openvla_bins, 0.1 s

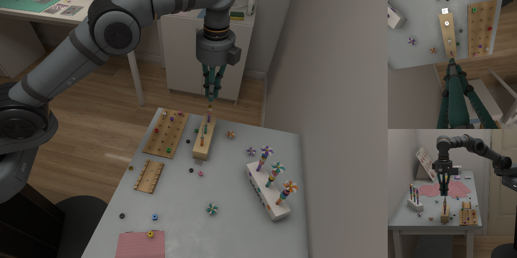R 56 -109 704, 1 64 76, -94 27 -22, 14. Base. Camera 647, 1 -64 -77

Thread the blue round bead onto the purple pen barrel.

128 130 132 129 129 127 0 128 128 128
